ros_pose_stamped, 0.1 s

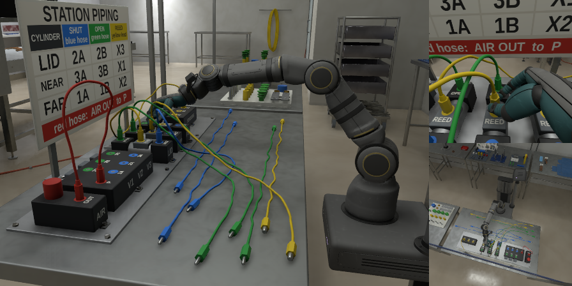R 673 35 76, 23 69 -68, 95 -30 2, 0, tips 14 31 104, 13 51 105, 5 37 52. Base. Camera 293 1011 357, 19 -93 -31, -98 -20 0
pose: {position: {x: 0.6732, y: 0.0351, z: 0.0759}, orientation: {x: -0.738, y: -0.546, z: -0.324, w: 0.229}}
gripper: {position: 0.0003}
thumb: {thumb_x: 0.0142, thumb_y: 0.0313, thumb_z: 0.1039}
index: {index_x: 0.0131, index_y: 0.0510, index_z: 0.1045}
middle: {middle_x: 0.0054, middle_y: 0.0374, middle_z: 0.0524}
base: {forward: 0.0000, left: 0.0000, turn_left: 0.000}

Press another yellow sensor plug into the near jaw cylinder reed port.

pose: {position: {x: 0.6729, y: 0.0355, z: 0.0658}, orientation: {x: -0.737, y: -0.545, z: -0.327, w: 0.232}}
gripper: {position: 0.0000}
thumb: {thumb_x: 0.0160, thumb_y: 0.0593, thumb_z: 0.0889}
index: {index_x: 0.0180, index_y: 0.0244, index_z: 0.0909}
middle: {middle_x: 0.0054, middle_y: 0.0375, middle_z: 0.0525}
base: {forward: 0.0000, left: 0.0002, turn_left: 0.000}
